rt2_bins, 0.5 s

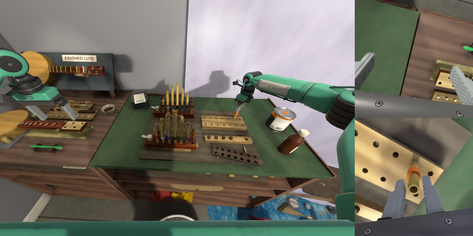R 734 -401 1025, 0 0 -100, 60 -80 0, 25. L 481 467 1201, 0 0 -100, 0 100 0, 110. Base. Camera 138 0 1526, 72 0 -70, -1 -100 0

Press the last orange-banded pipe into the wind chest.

0 128 128 138 128 128 128 255 128 128 128 128 128 128 0 128 128 128
